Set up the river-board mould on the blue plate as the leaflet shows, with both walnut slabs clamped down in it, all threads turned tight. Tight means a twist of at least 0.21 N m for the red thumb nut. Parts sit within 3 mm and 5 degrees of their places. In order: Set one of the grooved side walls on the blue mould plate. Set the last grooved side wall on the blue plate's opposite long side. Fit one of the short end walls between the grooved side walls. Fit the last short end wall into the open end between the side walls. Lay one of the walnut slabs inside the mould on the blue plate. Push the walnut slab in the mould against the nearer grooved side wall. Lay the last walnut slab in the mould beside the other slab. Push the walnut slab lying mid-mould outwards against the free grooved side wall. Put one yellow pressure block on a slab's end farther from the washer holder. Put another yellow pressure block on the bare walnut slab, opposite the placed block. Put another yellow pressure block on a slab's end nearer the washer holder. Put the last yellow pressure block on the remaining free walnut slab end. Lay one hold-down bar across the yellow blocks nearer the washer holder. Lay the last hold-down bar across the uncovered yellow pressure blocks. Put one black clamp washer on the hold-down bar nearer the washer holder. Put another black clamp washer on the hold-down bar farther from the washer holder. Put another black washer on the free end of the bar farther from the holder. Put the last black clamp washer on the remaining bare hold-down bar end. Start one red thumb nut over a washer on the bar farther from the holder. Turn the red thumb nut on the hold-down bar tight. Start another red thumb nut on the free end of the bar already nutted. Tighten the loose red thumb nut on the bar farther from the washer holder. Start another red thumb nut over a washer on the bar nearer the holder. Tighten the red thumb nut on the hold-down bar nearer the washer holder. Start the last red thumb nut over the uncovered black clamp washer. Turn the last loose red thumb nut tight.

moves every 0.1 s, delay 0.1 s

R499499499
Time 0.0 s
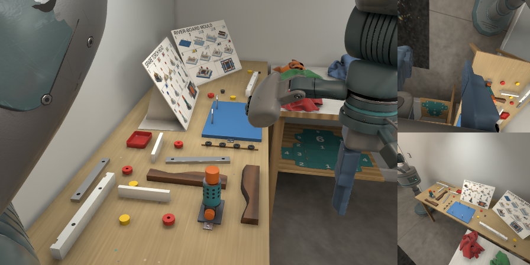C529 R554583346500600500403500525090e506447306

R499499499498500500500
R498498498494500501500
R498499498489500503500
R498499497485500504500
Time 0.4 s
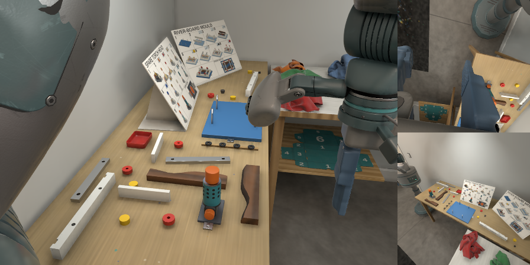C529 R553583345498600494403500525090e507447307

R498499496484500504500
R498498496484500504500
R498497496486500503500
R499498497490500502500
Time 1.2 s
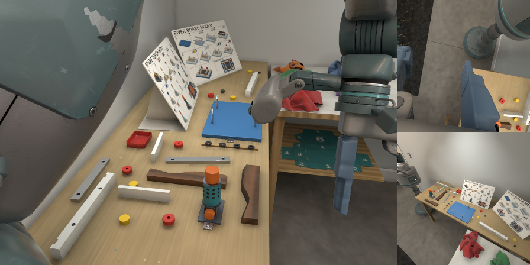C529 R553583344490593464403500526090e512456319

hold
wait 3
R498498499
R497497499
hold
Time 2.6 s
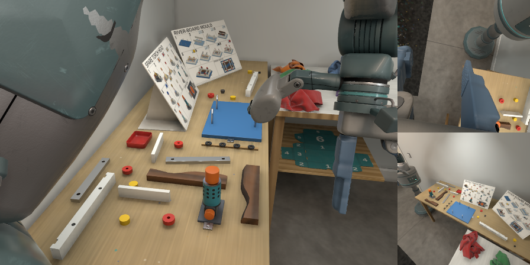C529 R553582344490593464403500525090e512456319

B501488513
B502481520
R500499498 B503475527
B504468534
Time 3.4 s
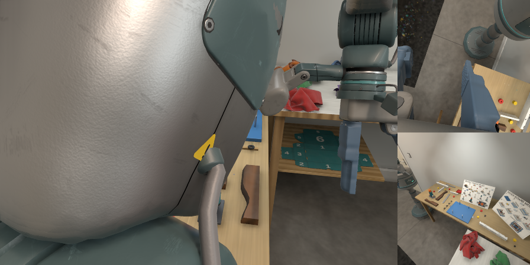C529 R561582356497593463400500508090e524456324

B509443561
B509440565
B510437568
B511434571
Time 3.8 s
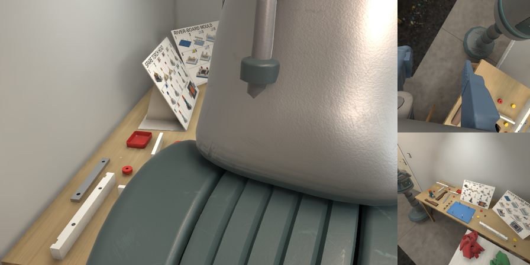C529 R568582372504593463401500489090e536456333

B512431574
B512430576
R499499499 B513429577
B513428578
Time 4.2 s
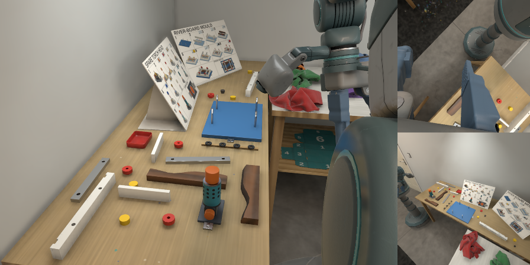C529 R571582392512593465406500467090e550456346

B513428578
B512429577
B512431575
B511433573
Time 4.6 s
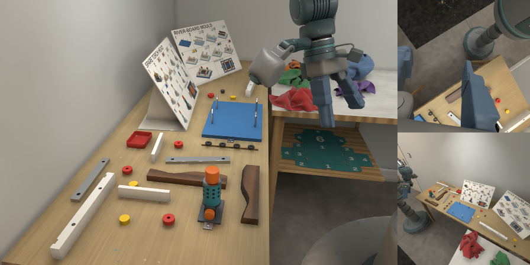C529 R570582413520593469416500446090e560456364

B511435571
B511437568
B510441564
B509445559
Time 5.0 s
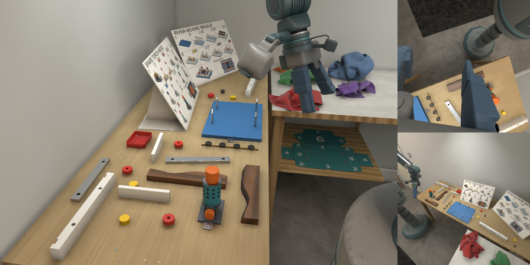C529 R565582431526593473429500429090e565456381

B508449555
B507454550
B505459544
B504465537
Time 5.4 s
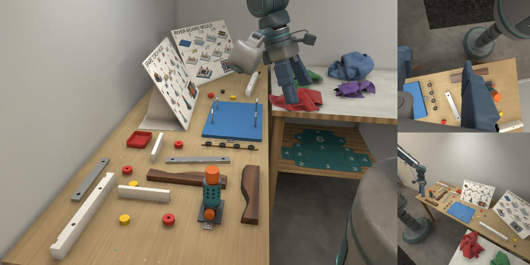C529 R559582444530593478442500419090e567456395

B504471531
B503477525
B502483519
B501490511
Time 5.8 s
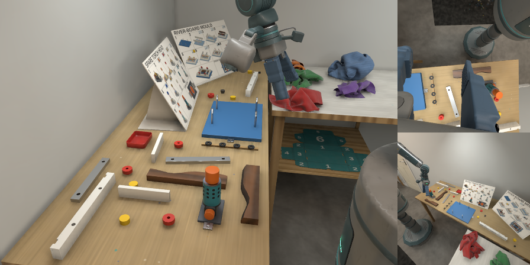C529 R554582450532593481449500414090e567456403

B501495505
B502495503
B503489505
B505481508
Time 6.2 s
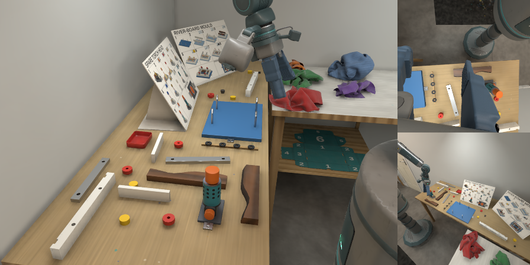C529 R553582452532593482451500413090e567456406

B508472513
B511464517
B512458520
B514452522
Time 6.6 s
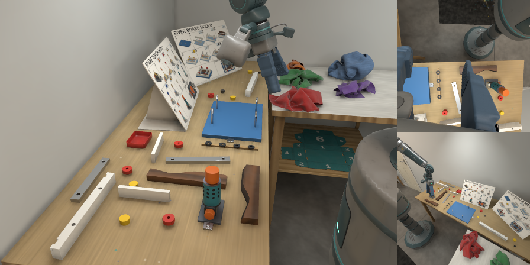C529 R552582463533593483455500411090e567456416

B516446525
B518441527
B519438529
B519436530
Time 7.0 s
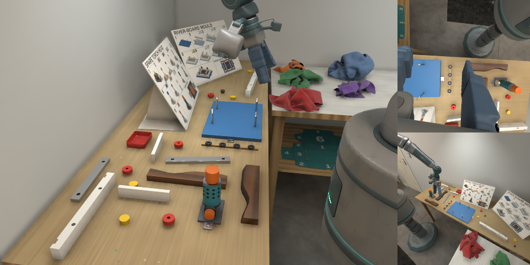C529 R548582483534593486462500408090e567456436

B520434531
B520433531
B520433531
B520434530
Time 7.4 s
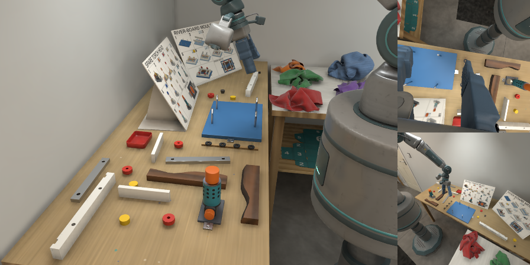C529 R541582507535593489471500404090e565456462

B519437529
B518441528
B517445526
B515450523
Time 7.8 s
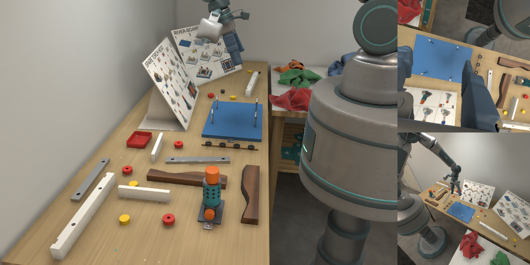C529 R533582528536593492479499402090e560456486

B513456521
B511463518
B509470514
B506478510
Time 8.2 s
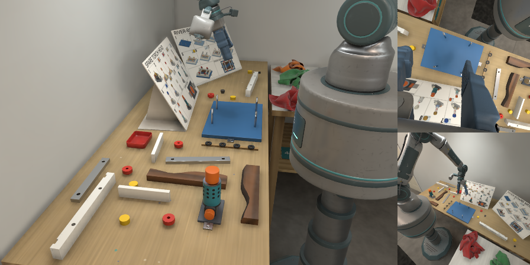C529 R526582542537593494485499401090e555456502

B504486506
B502494503
hold
hold
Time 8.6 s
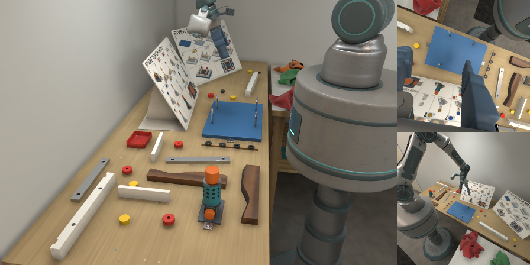C529 R524582546537593495487499401090e554456508

hold
hold
hold
R501498498
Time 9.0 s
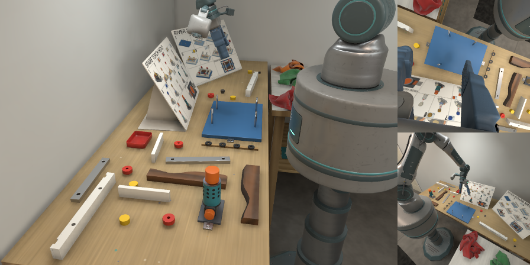C529 R524582546537593495487499401090e554456508

Re501503499
Re502505498
R501498499e502507498
Re503507497
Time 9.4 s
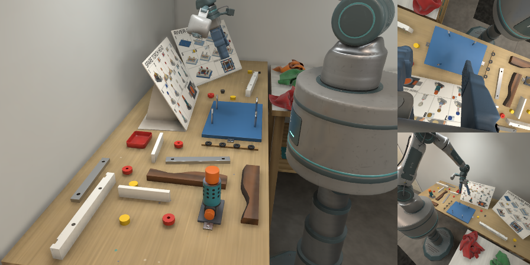C529 R524582546537593495487499401090e554457508

Re504509497
Re504510496
Re505511496
Re506512495
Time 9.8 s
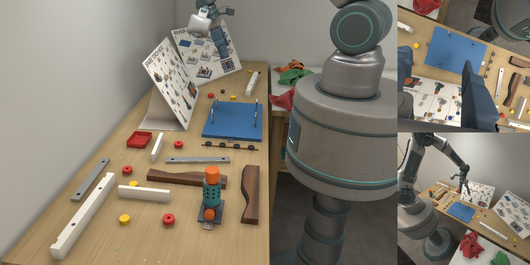C529 R524582546537593495487499401090e557460506

R501498499e506514495
Re506515495
Re506515495
Re506515495
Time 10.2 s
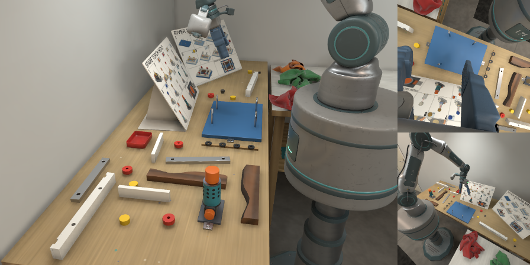C529 R524582546536593495487499401090e560465503

Re505516495
Re505516495
Re505516496
R501499499e505516496
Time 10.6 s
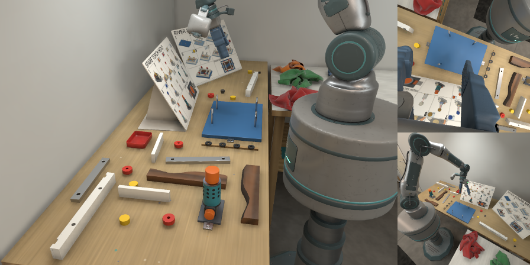C529 R524582546536593495487499401090e563471500

Re504517496
Re504517496
R501499499e504517496
Re504517496
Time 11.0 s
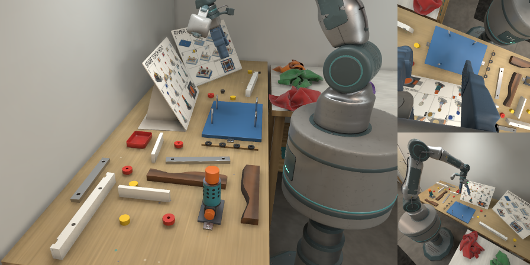C529 R524582546536593495487499401090e566478498

Re504518497
Re504518497
Re503517497
R501499499e502514498
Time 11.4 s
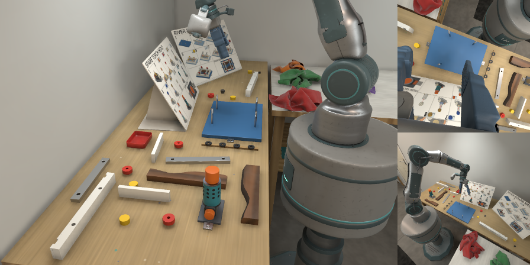C529 R524582546536593495487499401090e569485496

Re500511499
hold
Re499506500
R501500499
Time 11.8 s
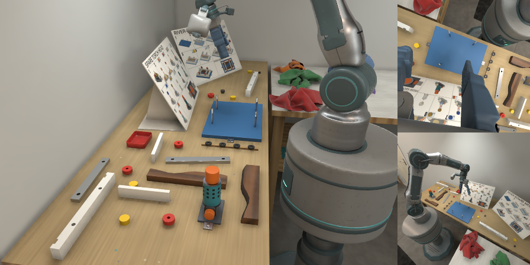C529 R524582546537593495487499401090e570489495

hold
hold
hold
R502492501500502500500
R504487506500504501495
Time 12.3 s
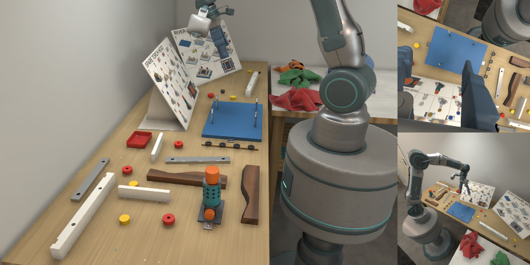C529 R524582546537593495487499401090e570490495

R508496517501509502500
R513510528501515503490
R516520537501519504500
R518523542502521505495
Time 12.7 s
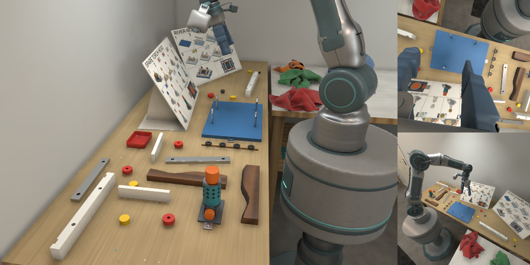C529 R527582553533594490473499404080e571491499

R519524543503522504500
R518524543504522504494
R518524544504522504500
R518524543505522504495
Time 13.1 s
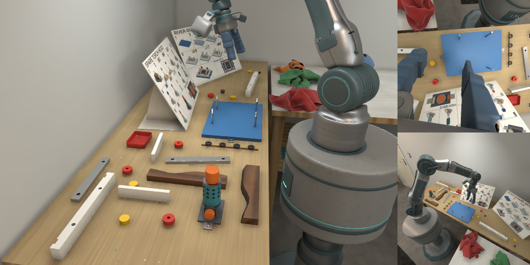C529 R534592573523596483443499418069e572496512

R518525544505522504500
R518524544505522504495
R519524545506522503500
R518524544506522502495
